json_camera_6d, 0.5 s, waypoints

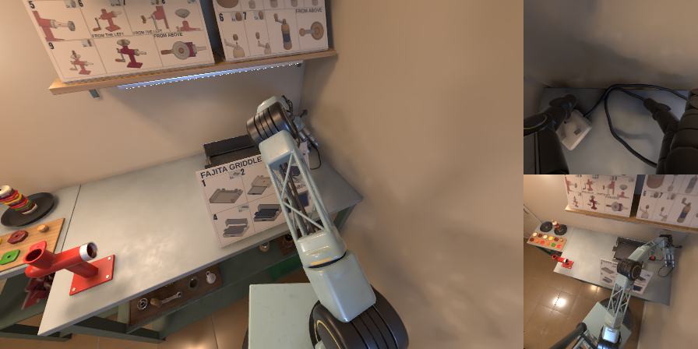R 245 -222 1147, 54 42 73, 37 66 -65, 117, tips 0 -72 176, 30 125 157, 0 69 178, -30 125 157. Base. Camera 702, 0 -69 -72
{"arm": {"position": [0.245, -0.222, 1.147], "rotation": [0.755, -0.623, -0.204, 0.370, 0.662, -0.652], "gripper": 0.117, "thumb": [0.000, -0.072, 0.176], "index": [0.030, 0.125, 0.157], "middle": [0.000, 0.069, 0.178], "ring": [-0.030, 0.125, 0.157]}, "base": [0.000, 0.000, 0.000]}

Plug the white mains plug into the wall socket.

{"arm": {"position": [0.228, -0.215, 1.139], "rotation": [0.756, -0.625, -0.196, 0.382, 0.664, -0.643], "gripper": 0.118, "thumb": [0.000, -0.072, 0.176], "index": [0.030, 0.125, 0.157], "middle": [0.000, 0.068, 0.178], "ring": [-0.030, 0.125, 0.157]}, "base": [0.000, 0.000, 0.001]}
